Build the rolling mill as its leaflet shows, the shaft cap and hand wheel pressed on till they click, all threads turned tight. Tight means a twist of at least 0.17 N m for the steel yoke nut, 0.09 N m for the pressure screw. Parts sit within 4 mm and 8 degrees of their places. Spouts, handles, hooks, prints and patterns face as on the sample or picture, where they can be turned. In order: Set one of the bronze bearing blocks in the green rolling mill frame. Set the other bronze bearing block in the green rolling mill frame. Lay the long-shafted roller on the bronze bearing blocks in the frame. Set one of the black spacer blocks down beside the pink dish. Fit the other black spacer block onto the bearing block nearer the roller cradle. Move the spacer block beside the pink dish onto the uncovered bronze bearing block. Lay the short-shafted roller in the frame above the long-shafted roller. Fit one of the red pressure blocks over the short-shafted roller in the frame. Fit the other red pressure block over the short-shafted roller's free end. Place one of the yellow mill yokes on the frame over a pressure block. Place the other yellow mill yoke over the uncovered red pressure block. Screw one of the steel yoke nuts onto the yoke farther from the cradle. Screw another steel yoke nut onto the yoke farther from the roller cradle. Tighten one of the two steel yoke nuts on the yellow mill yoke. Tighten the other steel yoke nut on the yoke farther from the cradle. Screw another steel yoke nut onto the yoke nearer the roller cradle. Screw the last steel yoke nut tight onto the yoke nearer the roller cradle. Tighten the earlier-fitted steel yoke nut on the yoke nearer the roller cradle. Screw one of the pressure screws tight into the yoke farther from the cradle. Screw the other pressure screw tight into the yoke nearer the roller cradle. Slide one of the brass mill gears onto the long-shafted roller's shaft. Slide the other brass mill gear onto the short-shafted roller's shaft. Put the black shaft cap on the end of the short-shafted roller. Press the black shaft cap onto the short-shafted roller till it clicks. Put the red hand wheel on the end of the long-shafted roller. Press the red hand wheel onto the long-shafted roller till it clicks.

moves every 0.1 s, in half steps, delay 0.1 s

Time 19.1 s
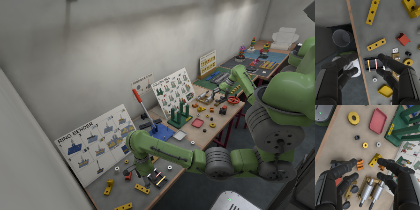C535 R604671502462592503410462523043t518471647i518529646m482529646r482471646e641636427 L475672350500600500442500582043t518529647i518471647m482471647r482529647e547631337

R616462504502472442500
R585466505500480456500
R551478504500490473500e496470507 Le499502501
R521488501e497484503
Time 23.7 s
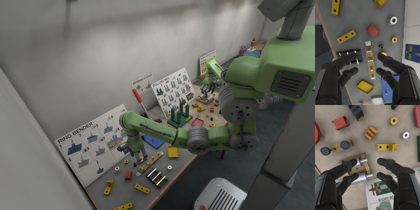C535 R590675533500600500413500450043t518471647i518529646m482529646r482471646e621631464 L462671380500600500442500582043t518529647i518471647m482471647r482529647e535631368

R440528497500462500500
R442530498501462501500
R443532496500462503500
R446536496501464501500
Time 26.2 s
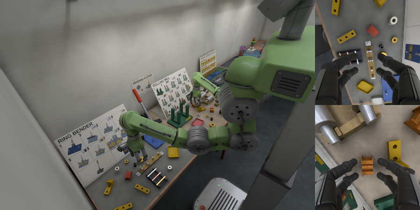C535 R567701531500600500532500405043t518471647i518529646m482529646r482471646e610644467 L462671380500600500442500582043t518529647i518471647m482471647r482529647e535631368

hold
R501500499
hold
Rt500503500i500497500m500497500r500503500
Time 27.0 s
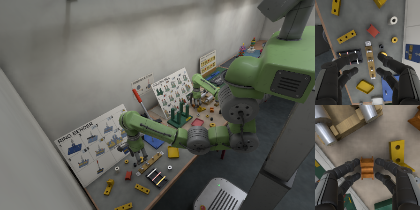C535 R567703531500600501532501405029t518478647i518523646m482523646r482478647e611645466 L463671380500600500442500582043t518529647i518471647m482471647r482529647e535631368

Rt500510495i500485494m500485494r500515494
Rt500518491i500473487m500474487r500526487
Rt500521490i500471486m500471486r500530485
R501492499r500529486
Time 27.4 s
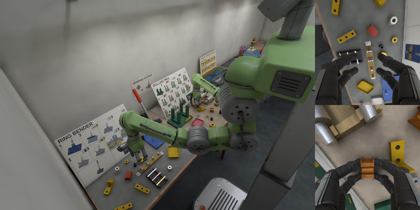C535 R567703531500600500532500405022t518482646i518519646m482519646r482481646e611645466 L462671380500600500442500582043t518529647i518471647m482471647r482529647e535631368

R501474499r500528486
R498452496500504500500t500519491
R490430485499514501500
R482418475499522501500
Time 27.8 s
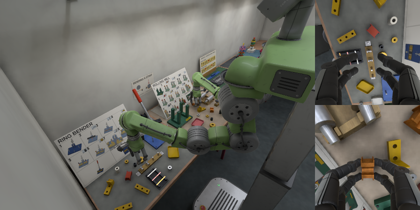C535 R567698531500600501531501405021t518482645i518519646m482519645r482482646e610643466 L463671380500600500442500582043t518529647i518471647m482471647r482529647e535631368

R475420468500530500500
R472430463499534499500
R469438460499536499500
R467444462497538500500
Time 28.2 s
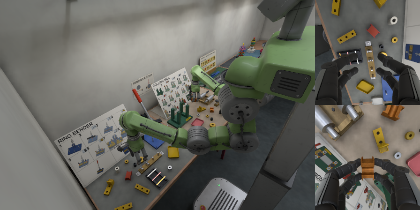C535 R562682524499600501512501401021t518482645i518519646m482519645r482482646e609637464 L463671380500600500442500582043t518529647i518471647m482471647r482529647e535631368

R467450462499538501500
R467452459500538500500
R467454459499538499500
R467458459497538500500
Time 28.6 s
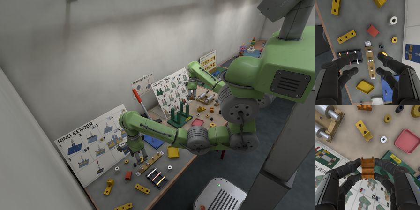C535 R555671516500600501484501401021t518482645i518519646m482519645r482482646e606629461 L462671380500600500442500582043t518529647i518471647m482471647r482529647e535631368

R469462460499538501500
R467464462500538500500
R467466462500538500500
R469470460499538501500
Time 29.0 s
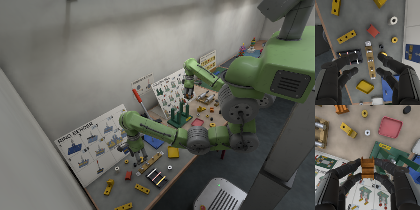C535 R547663508500600501457501410021t518482645i518519646m482519645r482482646e604622459 L462671380500600500442500582043t518529647i518471647m482471647r482529647e535631368

R469478460499538501500
R472486466499534501500
R481500474500524500500
R488512483500514500500
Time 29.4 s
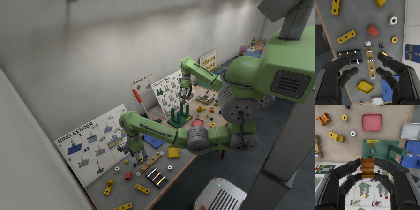C535 R540659500500600500434500425021t518482645i518519646m482519645r482482646e601617456 L462671380500600500442500582043t518529647i518471647m482471647r482529647e535631368

R495510493499508501500
R501502499499502501500
hold
hold
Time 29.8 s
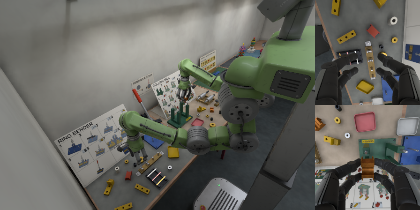C535 R538661498500600500429500430021t518482645i518519646m482519645r482482646e600617455 L462671380500600500442500582043t518529647i518471647m482471647r482529647e535631368

hold
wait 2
R503496500
hold
hold
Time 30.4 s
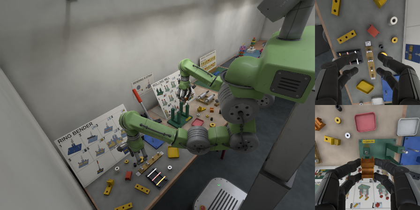C535 R538661498500600500429500429021t518482645i518519646m482519645r482482646e600617455 L462671380500600500442500582043t518529647i518471647m482471647r482529647e535631368

R503502500
R504516501
R506532503
R506538503500498500500
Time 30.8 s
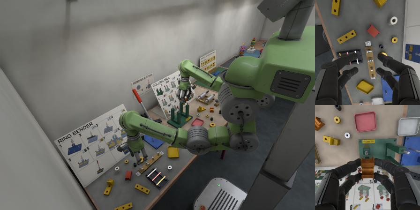C535 R538663498500600500429500429021t518482645i518519646m482519645r482482646e601618455 L462671380500600500442500582043t518529647i518471647m482471647r482529647e535631368

R503538500
R503534500e499528501 Le499498501
R503532500
R503546500
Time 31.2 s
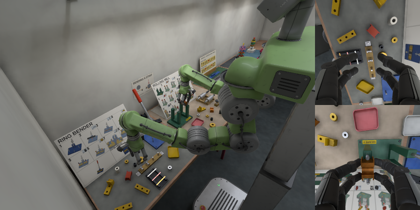C535 R539672498500600500430500429021t518482645i518519646m482519645r482482646e601623455 L462671380500600500442500582043t518529647i518471647m482471647r482529647e535631368

R503564500
R503574500t500518492i500471485
R503568500
R503550500
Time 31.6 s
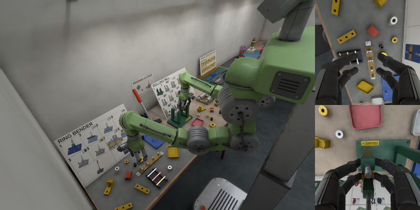C535 R539685498500600500430500429021t518482645i518519645m482519645r482482645e602630455 L462671380500600500442500582043t518529647i518471647m482471647r482529647e535631368

R506532500
R504514501
hold
hold
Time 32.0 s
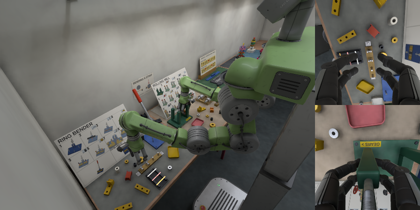C535 R539691498499600500430500429021t518482645i518519645m482519645r482482645e602634454 L462671380500600500442500582043t518529647i518471647m482471647r482529647e535631368

hold
Rt500514495i500478491m500478491r500521491
Rt500505499i500492498m500492498r500508498
Rt500499500i500501500m500501500r500499500
Rt500499500m500501500r500499500
Rt500498500i500501500m500501500r500498500
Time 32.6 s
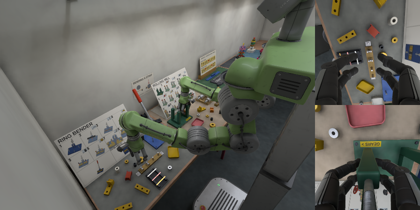C535 R539691498499600500430500429024t518481646i518521646m482520646r482481646e603634454 L462671380500600500442500582043t518529647i518471647m482471647r482529647e535631368

Rt500498500i500501500m500501500r500498500
Rt500494500i500505500m500505500r500494500
Rt500492500i500508500m500508500r500492500
hold
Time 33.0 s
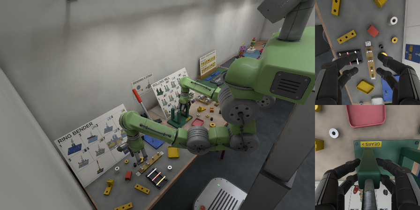C535 R539691498499600500430500429030t518478646i518524646m482523646r482478646e603634454 L462671380500600500442500582043t518529647i518471647m482471647r482529647e535631368

Rt500496500i500503500m500504500r500495500
R503498500m500501500
R503480500
R503458500
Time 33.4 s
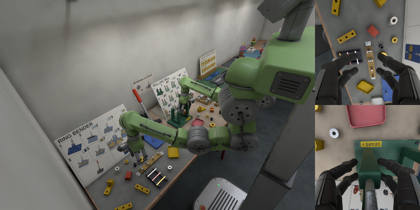C535 R539691499499600500430500429043t518471646i518530646m482530646r482471646e603634454 L462671380500600500442500582043t518529647i518471647m482471647r482529647e535631368

R501428499
R501406499
R504394498499502499500
R511398502499504499500
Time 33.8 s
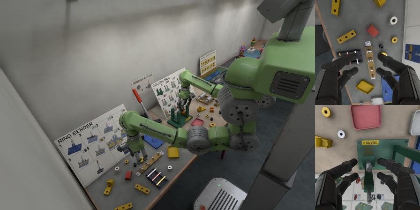C535 R539678499499600500430500429043t518471646i518530646m482530646r482470646e602627455 L462671380500600500442500582043t518529647i518471647m482471647r482529647e535631368

R531420507500514500500e510458501
R553448514500526500500e524482498
R568476514499532499500e534504496
R574494517499534499500
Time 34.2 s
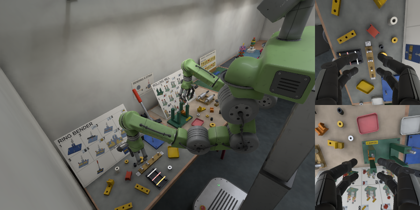C535 R545661500499600500423500436043t518471646i518530646m482530646r482470646e605619455 L462671380500600500443500582043t518529647i518471647m482471647r482529647e535630368

R577508517499536499500
R577516517500536500500
R577522517500536500500
R576526518499536499500
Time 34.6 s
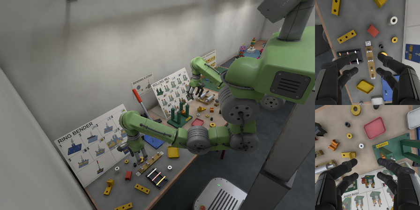C535 R560662504499600500409499458043t518471646i518530646m482530646r482470646e614622452 L463671380500600500442500582043t518529647i518471647m482471647r482529647e535631368

R574530517500536497500
R574534517500536497500
R574538517500536500500
R573542516500534500500
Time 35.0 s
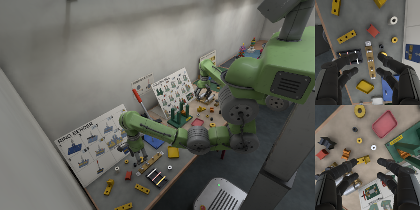C535 R576668507500600500401500484043t518471646i518530646m482530646r482470646e621626449 L462671380500600500442500582043t518529647i518471647m482471647r482529647e535631368

R573548516501534499500
R570554516501534499500
R563564515501530499500
R551570512500524500500
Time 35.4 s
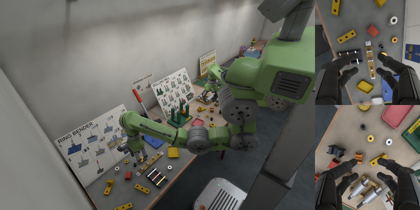C535 R591678511500600500400500510043t518471646i518530646m482530646r482470646e627632445 L463671380500600500442500582043t518529647i518471647m482471647r482529647e535631368

R534562507500516500500
R517546502501508499500
R506524500
hold
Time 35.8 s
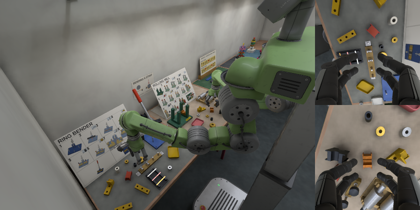C535 R599691513500600500403500522043t518471646i518530646m482530646r482470646e629638443 L463671380500600500442500582043t518529647i518471647m482471647r482529647e535631368

hold
hold
hold
hold
R503512500
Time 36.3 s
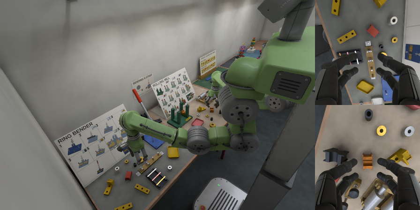C535 R599692513500600500403500522043t518471646i518530646m482530646r482470646e629638443 L463671380500600500442500582043t518529647i518471647m482471647r482529647e535631368

R501526501
R501534501
R500536500
R501534499
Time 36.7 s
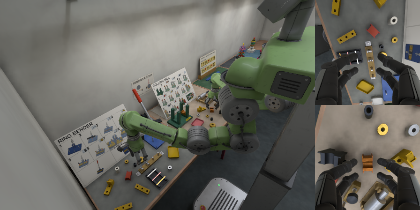C535 R599697513500600500403500522043t518471646i518530646m482530646r482470646e629640443 L463671380500600500442500582043t518529647i518471647m482471647r482529647e535631368

R503528497
R503514500
hold
hold
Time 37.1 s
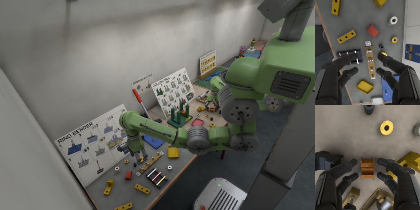C535 R599703513500600500403500522043t518471646i518530646m482530646r482470646e629642443 L463671380500600500442500582043t518529647i518471647m482471647r482529647e535631368

hold
Rt500504500i500495500m500495500r500505500
R501500499t500510500i500489500m500489500r500510500
Rt500511500i500489500m500488500r500511500
Rt500510500i500490500m500489500r500511500
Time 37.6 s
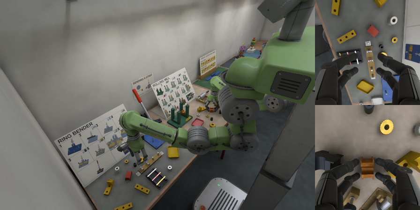C535 R599703513500600500403500522030t518477646i518523646m482523647r482476646e629642443 L463671380500600500442500582043t518529647i518471647m482471647r482529647e535631368

Rt500504499i500493498m500493498r500507498
Rt500511495i500481492m500482492r500518493
Rt500519491i500470485m500471485r500528486
Rt500521490i500470485m500470485r500529485
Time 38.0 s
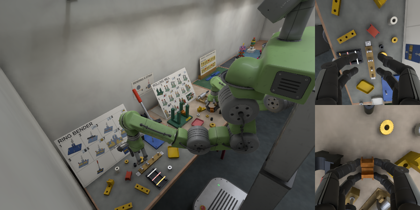C535 R599703513500600500403500522022t518481646i518519646m482519646r482481646e629642443 L463671380500600500442500582043t518529647i518471647m482471647r482529647e535631368

R500486497t500520491i500471486m500471486
R497468497500498503500
R483446492500492503500r500528486
R464426483500486500500
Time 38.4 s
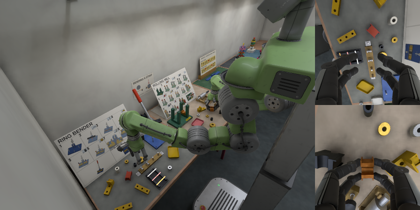C535 R598699513499600500402499521021t518481646i518519646m482518646r482481645e629641442 L463671380500600500442500582043t518529647i518471647m482471647r482529647e535631368

R448416476500480500500
R438416470500476500500e483472512
R431420469499474499500e477482516
R428424469500472500500e472482521
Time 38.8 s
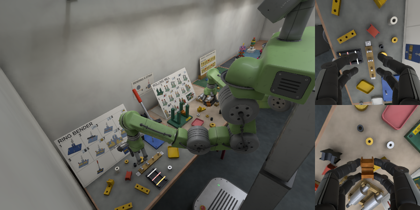C535 R586682508500600501400500506021t518481646i518519646m482518646r482481645e627635443 L463671380500600500442500582043t518529647i518471647m482471647r482529647e535631368

R425432469499472501500e467480521
R424436467499472501500e465472520 Le500502500
R422440466499470501500e461470518 Le500504500
R419444463499470501500
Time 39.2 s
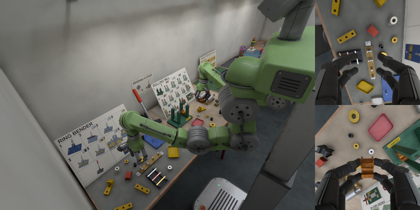C535 R570668501500600500401500485021t518481646i518519646m482518646r482481645e621631447 L462671380500600500442500582043t518529647i518471647m482471647r482529647e535631368

R418452462500468500500
R418458462500468500500
R418462462499468501500
R417468463499468501500
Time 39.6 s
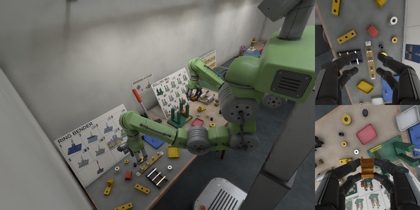C535 R552658493500600500407500463021t518481646i518519646m482518646r482481645e612623450 L462671380500600500442500582043t518529647i518471647m482471647r482529647e535631368

R417478463499468501500
R415486462500468503500
R418498462500468503500
R419510463500470503500e445494501 Le499502501
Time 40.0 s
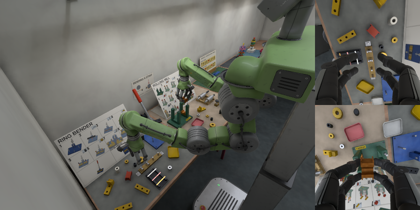C535 R533655485500600500419500442021t518481646i518519646m482518646r482481645e599618451 L462671380500600500442500582043t518529647i518471647m482471647r482529647e535631368

R435520470500474503500e455494499
R458526480501482501500e472504498
R483524492e486512501
R496512499500498503500e497508500
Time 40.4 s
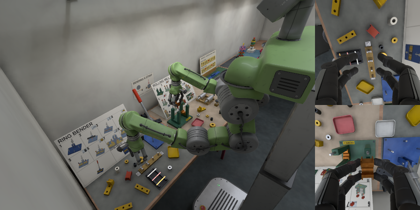C535 R521660480501600500429501429021t518481646i518519646m482518646r482481645e590617451 L462672380500600500443500582043t518529647i518471647m482471647r482529647e535631368

hold
hold
hold
hold
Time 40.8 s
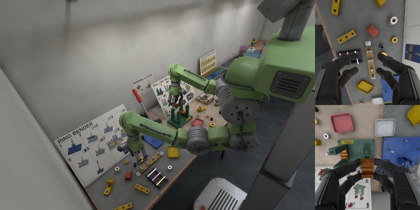C535 R521660480499600500429500429021t518481646i518519646m482518646r482481645e590618451 L463671380500600500443500582043t518529647i518471647m482471647r482529647e535631368

R504512501503500503500
R507526501506500505500
R506536500
R504538501503500503500
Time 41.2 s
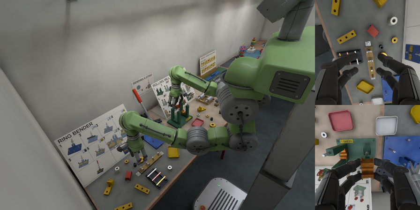C535 R521664480497600502429500429021t518481646i518519646m482518646r482481645e591622450 L462671380500600500442500582043t518529647i518471647m482471647r482529647e535631368

R503536500
R503534500
R503548500
R504568498
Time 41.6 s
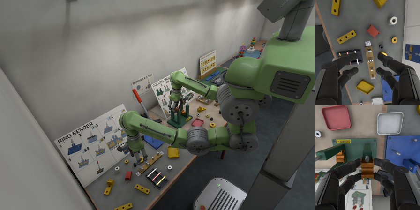C535 R521673480497600503429500429021t518481646i518519646m482518646r482481645e592627449 L462671380500600500442500582043t518529647i518471647m482471647r482529647e535631368

R503574497
R501570499
R503552500
R501532499
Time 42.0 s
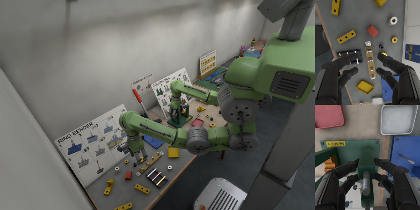C535 R521688480497600503429500429021t518481646i518519646m482518646r482481645e594634449 L462671380500600500442500582043t518529647i518471647m482471647r482529647e535631368

R503514497
hold
R504502498
hold
Rt500515494i500478491m500478491r500522491
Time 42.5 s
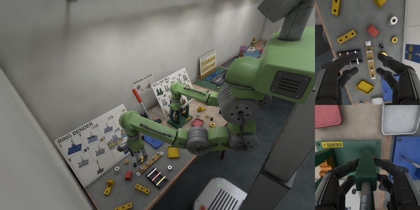C535 R521691480497600503430500429021t518481646i518518646m482518646r482481645e594635449 L462671380500600500442500582043t518529647i518471647m482471647r482529647e535631368

Rt500505499i500492498m500492498r500508498
Rt500499500i500501500m500501500r500499500
Rt500499500i500501500m500501500
Rt500499499i500501499m500501499r500499499
Rt500498500i500502500m500502500r500499500
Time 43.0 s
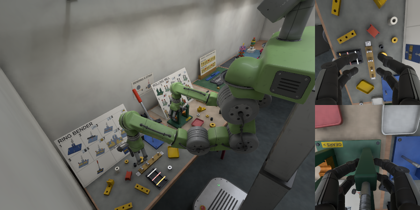C535 R521691480497600503430500429025t518479646i518520646m482520646r482479646e594635449 L462671380500600500442500582043t518529647i518471647m482471647r482529647e535631368

Rt500495500i500506500m500506500r500495500
Rt500488500i500512500m500512500r500487500
Rt500487500i500514500m500514500r500486500
hold
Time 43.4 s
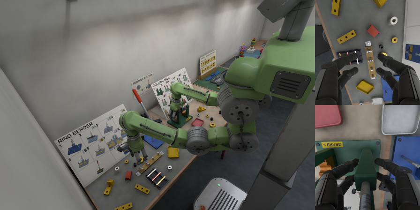C535 R520691480497600503430500429037t518473646i518526646m482526646r482474646e594635449 L462671380500600500442500582043t518529647i518471647m482471647r482529647e535631368

hold
hold
R504500498i500501501
R504484498r500500501
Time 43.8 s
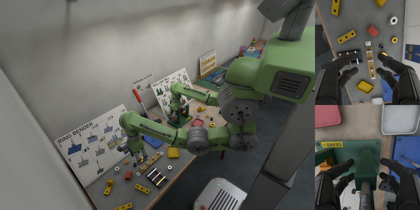C535 R520691480497600503430500429056t518464646i518536646m482536646r482464646e594635449 L462671380500600500442500582043t518529647i518471647m482471647r482529647e535631368

R504460498
R503428500
R503406500
R506398503
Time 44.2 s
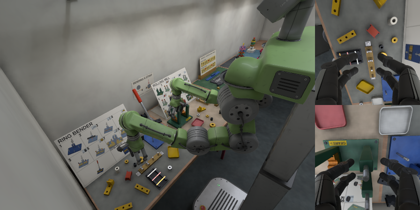C535 R521680480496600503429500429057t518464646i518536647m482536646r482464647e594632449 L462671380500600500442500582043t518529647i518471647m482471647r482529647e535631368

R510404510499504499500
R524426527499514499500
R540450545497524500500e511476518
R552476556497532500500
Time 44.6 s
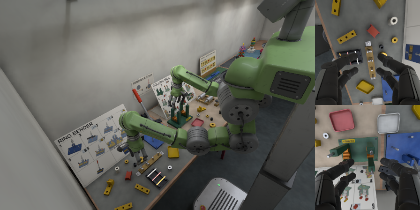C535 R524663484497600503425500434057t518464646i518536647m482536646r482464647e593622450 L462671380500600500442500582043t518529647i518471647m482471647r482529647e535631368

R555488564497536500500
R558498564499536499500
R556504563499534499500
R556508563499534499500
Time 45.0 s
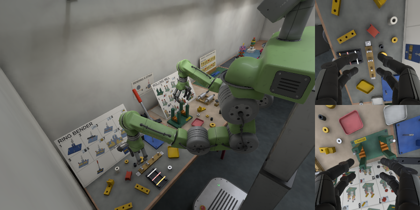C535 R535660497497600502411498455057t518464646i518536647m482536646r482464647e598620455 L462671380500600500442500582043t518529647i518471647m482471647r482529647e535631368

R555510564500536500500
R555512564500536500500
R555514562500534500500
R555514562500534500500
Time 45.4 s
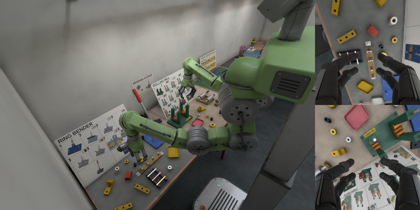C535 R546663511498600501402498480057t518464646i518536647m482536646r482464647e603620459 L462671380500600500442500582043t518529647i518471647m482471647r482529647e535631368

R556516563500534500500e514508526
R556518563499534499500e511512529 Le500494500
R555518562499536499500
R555518562500536500500
